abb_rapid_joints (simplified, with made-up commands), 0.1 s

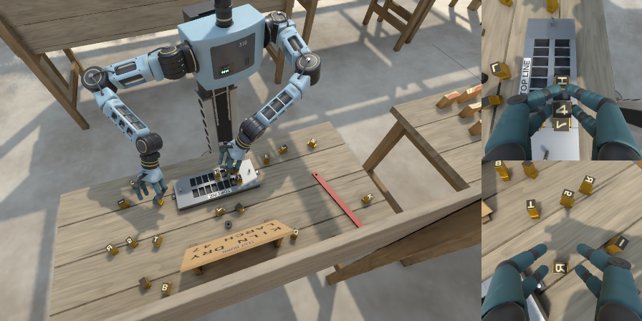R joints 101 112 -122 126 -140 64 -14, 365 -527 946, 37 -40 -84, -73 -69 0, 42, tips 19 -29 131, 19 29 131, -19 29 131, -19 -29 131. L joints 87 -4 -107 76 -73 43 -120, 391 -213 952, -11 -53 -84, -98 21 0, 4, tips 19 12 128, 19 -8 127, -19 -19 131, -19 20 131. Torso joints 761. Base. Camera 882 -415 1791, -48 27 -84, 51 86 -1
T_ROB_R: MoveAbsJ [101.3,112.0,-122.3,126.1,-140.1,63.6,-13.9], v10, fine, tool0;
T_ROB_R: g_MoveTo 41.7;
T_ROB_R: Set_thumb [18.6,-28.6,131.2];
T_ROB_R: Set_index [18.6,29.2,130.7];
T_ROB_R: Set_middle [-18.6,28.7,131.1];
T_ROB_R: Set_ring [-18.6,-28.9,130.9];
T_ROB_L: MoveAbsJ [86.6,-4.1,-106.6,76.5,-73.2,43.3,-120.1], v10, fine, tool0;
T_ROB_L: g_MoveTo 4.3;
T_ROB_L: Set_thumb [18.6,12.2,128.2];
T_ROB_L: Set_index [18.6,-8.3,126.8];
T_ROB_L: Set_middle [-18.6,-19.3,130.8];
T_ROB_L: Set_ring [-18.6,20.2,130.7];
Set_torso [760.8];
Set_base [0.0,0.0,0.0];

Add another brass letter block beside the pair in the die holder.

T_ROB_R: MoveAbsJ [101.3,112.1,-122.3,126.1,-140.1,63.6,-13.9], v10, fine, tool0;
T_ROB_R: g_MoveTo 41.8;
T_ROB_R: Set_thumb [18.6,-28.7,131.2];
T_ROB_R: Set_index [18.6,29.4,130.8];
T_ROB_R: Set_middle [-18.6,29.4,131.1];
T_ROB_R: Set_ring [-18.6,-29.4,130.9];
T_ROB_L: MoveAbsJ [85.4,-4.3,-107.4,75.8,-73.9,42.4,-120.5], v100, fine, tool0;
T_ROB_L: g_MoveTo 4.0;
T_ROB_L: Set_thumb [18.6,12.0,128.9];
T_ROB_L: Set_index [18.6,-7.9,126.9];
T_ROB_L: Set_middle [-18.6,-8.4,127.4];
T_ROB_L: Set_ring [-18.6,9.0,127.1];
Set_base [-0.1,-0.1,0.0];
